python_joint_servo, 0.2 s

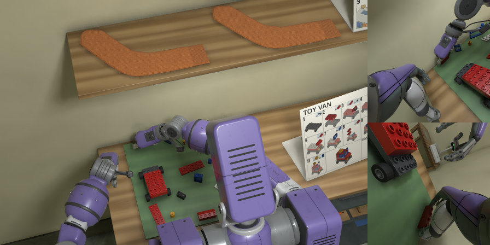R joints 104 -7 -80 41 85 -38 -66, 672 173 808, 53 4 -85, -7 100 1, 39, tips 15 10 124, 15 83 126, 6 44 67, -10 41 59. L joints 88 77 -56 115 66 -61 30, 517 313 891, 0 0 -100, -99 17 0, 74, tips 15 -2 124, 24 -92 125, 6 -91 125, -10 -40 66. Torso joints 347. Base. Camera -371 313 2361, 57 -16 -81, -28 -96 0
right.servo_j([1.819, -0.116, -1.399, 0.707, 1.477, -0.662, -1.154])
right.gripper.move(0.039)
right.move_thumb(0.015, 0.010, 0.124)
right.move_index(0.015, 0.083, 0.126)
right.move_middle(0.006, 0.044, 0.067)
right.move_ring(-0.010, 0.041, 0.059)
left.servo_j([1.530, 1.344, -0.971, 2.014, 1.152, -1.058, 0.530])
left.gripper.move(0.074)
left.move_thumb(0.015, -0.002, 0.124)
left.move_index(0.024, -0.092, 0.125)
left.move_middle(0.006, -0.091, 0.125)
left.move_ring(-0.010, -0.040, 0.066)
torso.move(0.347)
base.move(0.000, 0.000, 0.000)

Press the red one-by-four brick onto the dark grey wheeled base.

right.servo_j([1.849, 0.071, -1.478, 1.039, 1.366, -0.654, -0.891])
right.gripper.move(0.024)
right.move_thumb(0.016, 0.024, 0.123)
right.move_index(0.016, 0.069, 0.125)
right.move_middle(0.006, 0.044, 0.065)
right.move_ring(-0.010, 0.042, 0.057)
left.servo_j([1.530, 1.344, -0.971, 2.015, 1.151, -1.059, 0.531])
left.move_thumb(0.015, -0.002, 0.125)
left.move_index(0.024, -0.091, 0.125)
left.move_middle(0.006, -0.092, 0.125)
